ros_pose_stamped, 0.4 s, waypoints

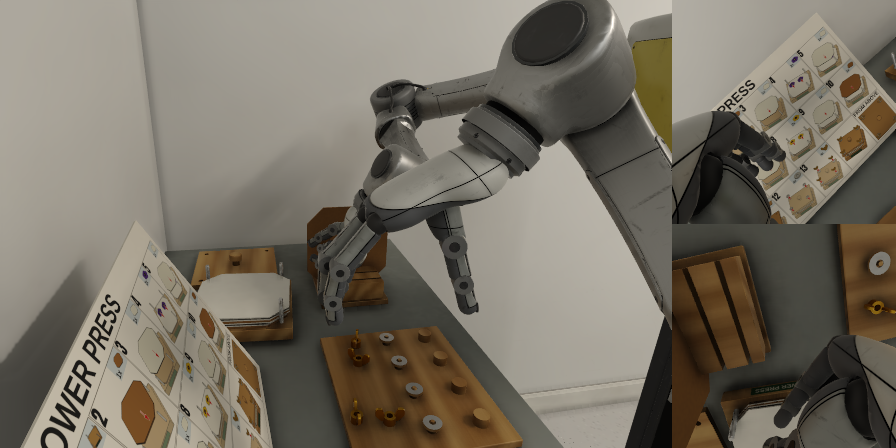R 598 -190 133, 76 -56 -32, -13 36 -92, 3, tips 16 37 134, 17 64 136, 7 47 80, -11 43 71. L 520 218 257, 0 0 -100, -100 0 0, 104, tips 9 10 133, 25 -112 135, 6 -113 135, -11 -113 131. Base. Camera 599 571 454, -5 -94 -33, -100 5 2
right_pose: {position: {x: 0.5981, y: -0.1901, z: 0.1326}, orientation: {x: -0.286, y: 0.762, z: -0.487, w: 0.319}}
right_gripper: {position: 0.0026}
right_thumb: {thumb_x: 0.0163, thumb_y: 0.0368, thumb_z: 0.1342}
right_index: {index_x: 0.0168, index_y: 0.0644, index_z: 0.1357}
right_middle: {middle_x: 0.0068, middle_y: 0.0466, middle_z: 0.0800}
right_ring: {ring_x: -0.0107, ring_y: 0.0433, ring_z: 0.0708}
left_pose: {position: {x: 0.5199, y: 0.2183, z: 0.2574}, orientation: {x: 0.707, y: -0.707, z: -0.001, w: 0.002}}
left_gripper: {position: 0.1037}
left_thumb: {thumb_x: 0.0088, thumb_y: 0.0100, thumb_z: 0.1331}
left_index: {index_x: 0.0249, index_y: -0.1124, index_z: 0.1349}
left_middle: {middle_x: 0.0065, middle_y: -0.1126, middle_z: 0.1353}
left_ring: {ring_x: -0.0113, ring_y: -0.1132, ring_z: 0.1313}
base: {forward: 0.0000, left: 0.0000, turn_left: 0.000}

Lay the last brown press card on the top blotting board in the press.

right_pose: {position: {x: 0.5839, y: -0.2108, z: 0.1677}, orientation: {x: -0.242, y: 0.877, z: -0.386, w: 0.156}}
right_thumb: {thumb_x: 0.0168, thumb_y: 0.0368, thumb_z: 0.1342}
right_index: {index_x: 0.0167, index_y: 0.0644, index_z: 0.1357}
right_middle: {middle_x: 0.0068, middle_y: 0.0467, middle_z: 0.0802}
right_ring: {ring_x: -0.0107, ring_y: 0.0433, ring_z: 0.0709}
left_pose: {position: {x: 0.5198, y: 0.2183, z: 0.2575}, orientation: {x: 0.707, y: -0.707, z: -0.001, w: 0.002}}
